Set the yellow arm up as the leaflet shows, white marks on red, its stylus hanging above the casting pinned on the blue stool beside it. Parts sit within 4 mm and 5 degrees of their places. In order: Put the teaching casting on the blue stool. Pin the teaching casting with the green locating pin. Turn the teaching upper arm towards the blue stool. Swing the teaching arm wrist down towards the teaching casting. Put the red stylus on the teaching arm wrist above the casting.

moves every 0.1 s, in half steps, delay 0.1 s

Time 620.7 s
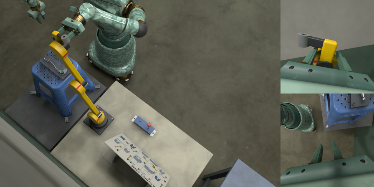C569 R364911530509599494447500415030e338869602 L420803429439500421428542555062e520833470

L499498502500500500460
L501498502500500500490
L501498502500500500490
L501498502500500500490
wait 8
L482510518492500491500e489490507
L461526534486500483500
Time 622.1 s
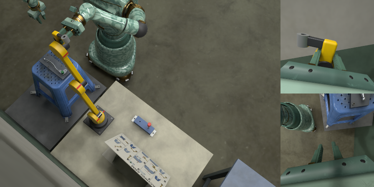C569 R364911530509599494447500415030e338869602 L420803429439500421428542556037e520833471

L447540545482500476500
L442550548479500473500
L444556548479500473500
L447562545479500473500e457492512
L452566542479500473500
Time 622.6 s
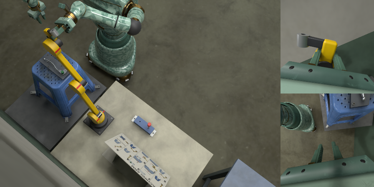C569 R364912530509599494447500415030e338869602 L407814440439500421441566546037e510830473

L456570537481500473500
L461574534481498473500
L464578531479500473500
L469580526481500473500e458508506
L474582524481500473500e458508508
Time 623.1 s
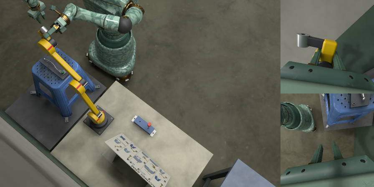C569 R364912530509599494447500415030e338869602 L394834450438500421462587530038e498831475

L478586518479498473500e459514505
L481588515479498473500e458518502
L488588511479498473500e460520503
L493588508481498473500e462522501
L497590503479498473500e465526500
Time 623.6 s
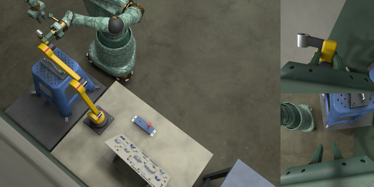C569 R364912530509599494447500415030e338869602 L388858456438500422487599510037e486835476

L502590499479498473500e467528499
L508590494481498473500e470530497
L511584491480498475500e472530496
L514572489483498478500e481526494
L513552491488498484500e487520496
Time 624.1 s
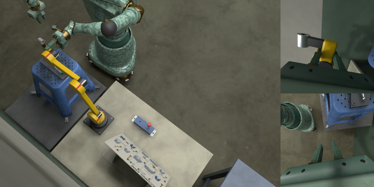C569 R364911531509599494447500415030e338869602 L388883456438500422513599489037e477843476

L508526494e492512498
Le498500501
L503498497
hold
hold
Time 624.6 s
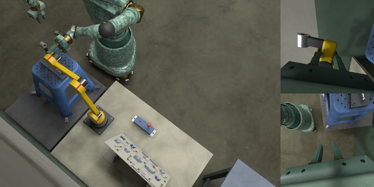C569 R364911530509599494447500415030e338869602 L389890455438500422521596483037e475845475

L505500497494498492500
L505504497486500483500e502508494
L507504496482498476500e505512489
L507506496477498472500e506514487
L508506494475498472500e508510488
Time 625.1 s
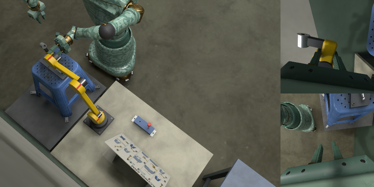C569 R364912530509599494447500415030e338869602 L390892455438500422533590473037e476847474

L511504493475498472500e508512488
L511504491475498472500e510512486
L511504491475498472500e510510488
L514504489475498472500e512506489
L514502489477498472500e514506487
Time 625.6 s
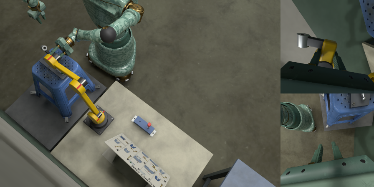C569 R364912530509599494447500415030e338869602 L392895453438500422556569455037e477851471

L514502487477498472500e515510486
L514502487477498472500e514508487
L514502487477498472500e514508487
L514500487477498472500e514510487
L514500487477498472500e514506489
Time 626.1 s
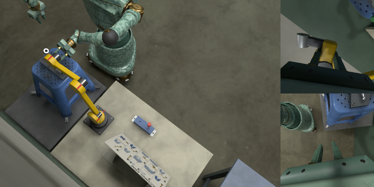C569 R364911530509599494447500415030e338869602 L394897451438501422572540443037e480853468

L514500487477498472500e513508491
L515498486477498472500e515506490
L514498487478498475500e513506491
L514496489481498480500e516510488
L511496491486500485500
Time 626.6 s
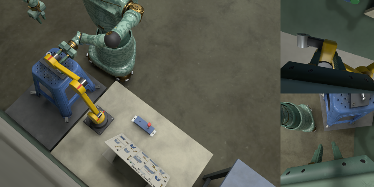C569 R364911530509599494447500415030e338869602 L397898449438501422578507438037e483855466

L507496492492498493500
hold
hold
hold
hold
L503496497
L502498499501498502500
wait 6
L501496498
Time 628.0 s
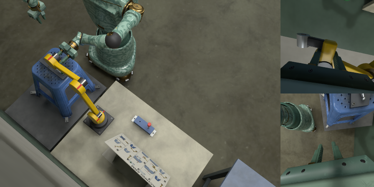C569 R364912530509599494447500415030e338869602 L398898448438501422578499438038e484855465

L501496498501498502500
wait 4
L502496499501500502522
hold
hold
hold
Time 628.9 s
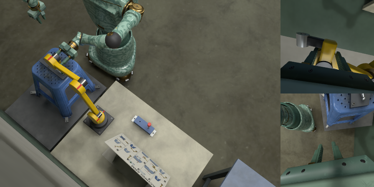C569 R364911530509599494447500415030e338869602 L398898448438500422578500438059e484855465

L512500516500500500500
L531500543
L556500542502496499500
Re500498500 L577498516509490497500e544494484
Re500496500 L587498480518486495500e568480482
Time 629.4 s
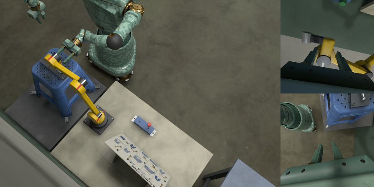C569 R364912530509599494447500415030e338869602 L405898454439502421579501439059e487857463

L591498448524482495500e593476482
L590500429526480495500e600480488
L589498426526480495500e604480495
L590500429524480495500e606484500
L592502429524480495500e608508501
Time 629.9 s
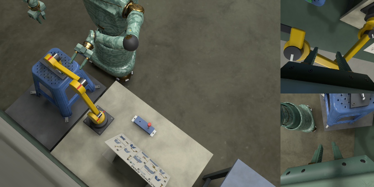C569 R364912530509599494447500415030e338868602 L429898441452522415588509453059e512851459

L591506431526480495500e610526501
L591508431526482495500e599526511
L593512434523482494486
L593518438523482494500e581536516
L593520438522482496500e574540518
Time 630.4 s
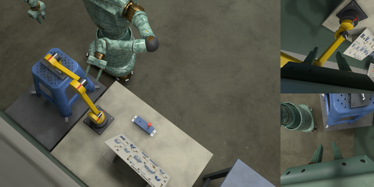C569 R364912530509599494447500415030e338869602 L454900422469545416595514472054e540856462

L595524440522482496500e563532521
L594528442522484496500
L592528444520484496500
L594528444520484496500
L593530446520484496500
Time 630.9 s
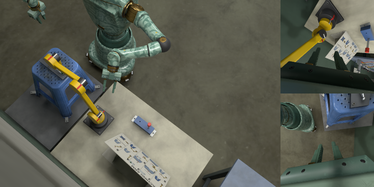C569 R364911530509599494447500415030e338868602 L480908405484563424599514490045e558866467

L593530446520484496500
L593530446520484496500
L592530448520484496500
L592530448520484496500
L592528448520484496500
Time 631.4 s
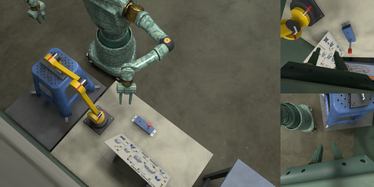C569 R364911530509599494447500415030e338868602 L506916390497577436599510508045e563871470

L591528448520486496500
L590528449520486496500
L590528449520484496500
L581524453518486495500
L563518462514488496500
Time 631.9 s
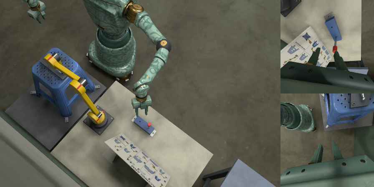C569 R364911530509599494447500415030e338868602 L531925375508588454597504523045e557872466

L540512478509492498500
L515504492
hold
L500498500499500498500
L500498500
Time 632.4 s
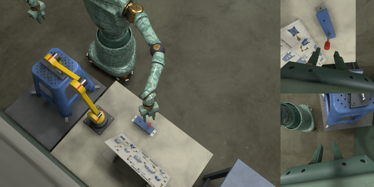C569 R364911530509599494447500415030e338868602 L541928369511591461596501529045e549873461

hold
hold
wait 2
L500500500
L501500498
hold
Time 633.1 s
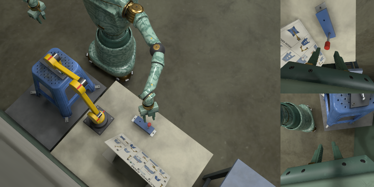C569 R364911530509599494447500415030e338868602 L541928369512591461596500529045e549873461

hold
hold
L504516495
L503534488
L505542485
L503542484
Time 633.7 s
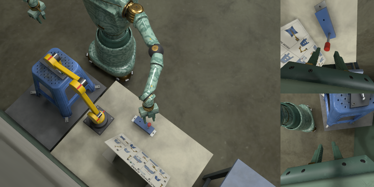C569 R364911530509599494447500415030e338868602 L541932367512591461596500529045e547875460

L504536487
L503528488500500500500
L502516494
hold
hold
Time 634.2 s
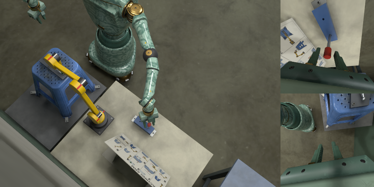C569 R364912530509599494447500415030e338868602 L542941364512591461596500529045e540881457

L500498500499500502460
L500498500500500500460
L499498502500500500472
hold
hold
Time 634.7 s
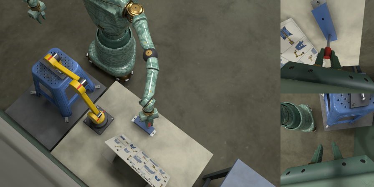C569 R364911530509599494447500415030e338868602 L542941364512591461596500529020e540881457

hold
L498464499
L495430503e507460504
L481414515499502502500
L468416532500506500500
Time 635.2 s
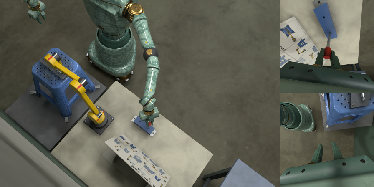C569 R364911530509599494447500415030e338868602 L542934364512591461596500529020e540877457

L448430547500510500500
L432446559500512500500
L427452564502512501500
L424452565502512501500e523476519
L424454565502512501500e514474515
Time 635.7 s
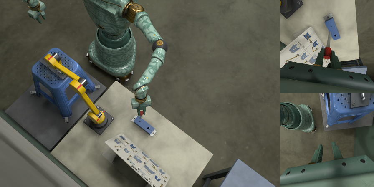C569 R364912530509599494447500415030e338868602 L526916377508591460598500520020e553867464

L426454566502512501500e507478511
L424454565502512501500e500478506
L422454565502512501500e493472504
L422452565500512500500
L424456567501512498500
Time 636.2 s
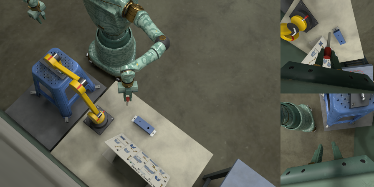C569 R364911530509599494447500415030e338868602 L505903395503591459600501509020e555860467

L422456565502512501500
L421458564502514501500
L418458565502514501500
L418460565500514500500e456452502
L416462565500514500500
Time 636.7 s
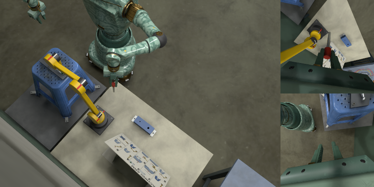C569 R364911530509599494447500415030e338868602 L483892413498591459600500496020e548852467

L416462565502514501500
L415464562502514501500
L415466562500514500500
L414468564499514502500
L414468564499514502500
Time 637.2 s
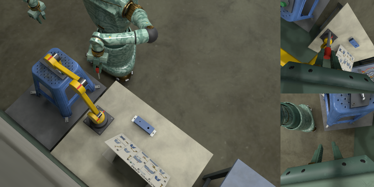C569 R364911530509599494447500415030e338868602 L460882430494591460599499483020e533840468

L415472562500514500500e430464517
L413474560502514501500e427466520
L411474561501514502500
L411474561499514502500
L413476562500516500500
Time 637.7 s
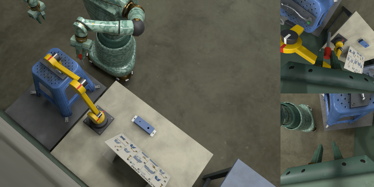C569 R364911530509599494447500415030e338868602 L435874447488592462596500471020e514830472

L413476562500516500500
L412476559499514502500
L411478555499514502500e422494537
L411482540499512502500e418502538
L412488522499510502500e417516534
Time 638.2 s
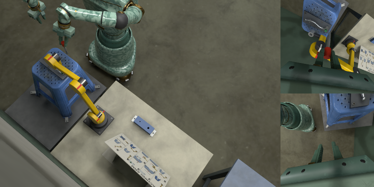C569 R364911530509599494447500415030e338868602 L410868463483592464591500458020e491827481

L418496497
L425502478499504502500
L440504472
L456506472
L477502481
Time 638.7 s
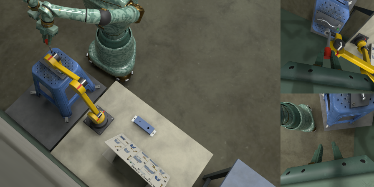C569 R364912530509599494447500415030e338868602 L388867463481592465588500452020e468836490

hold
L503498497
hold
hold
hold
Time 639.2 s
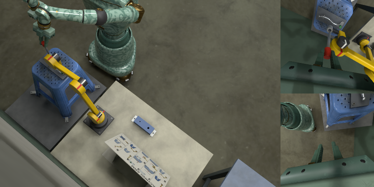C569 R364911530509599494447500415030e338868602 L385868460480591464588500452020e464839491

hold
L501510502
L499522504501500502500
L499528504
L501530502
L501534502
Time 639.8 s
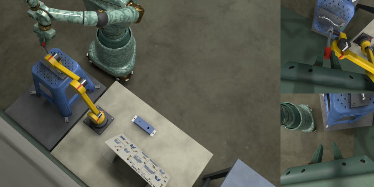C569 R364912530509599494447500415030e338868602 L385872461480591465588501452020e466839489

L502538501
L499550502
L499560502
L501564502
L501564502
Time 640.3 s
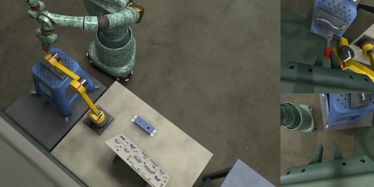C569 R364912530509599494447500415030e338868602 L385885461480591465588501453020e468843483

L499556502e501514488
L499546502e500512492
L501524502
hold
hold
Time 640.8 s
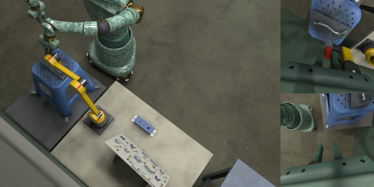C569 R364912530509599494447500415030e338868602 L385899461480591465588501453020e468847480

hold
hold
L502498501500500500514
hold
hold
hold
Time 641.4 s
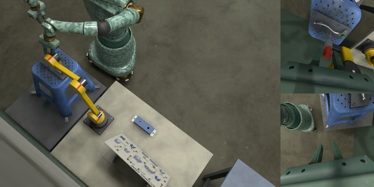C569 R364911530509599494447500415030e338868602 L385899461480591465588501452034e469847479

L502486507
L509462517
L519446535
L529446557
L535456571
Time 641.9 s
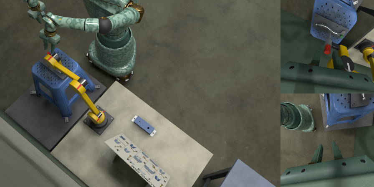C569 R364911530509599494447500415030e338868602 L388890466479591465588502452034e471843481

L537468578e529448523
L535478571
L529482558
L520490539
hold
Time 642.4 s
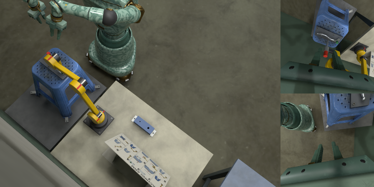C569 R364911530509599494447500415030e338868602 L397883484479591465588501453034e478831486

hold
L500498500
hold
hold
hold
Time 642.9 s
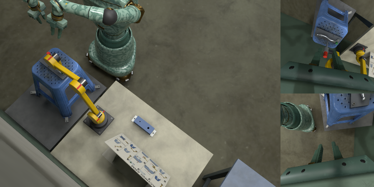C569 R364911530509599494447500415030e338868602 L397883485480592465588501453034e478830486

hold
hold
hold
hold
hold
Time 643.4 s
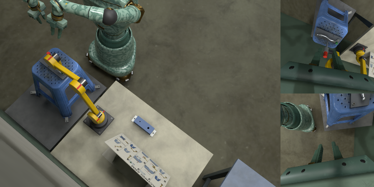C569 R364911530509599494447500415030e338868602 L397883485480592465588501453034e478830486

hold
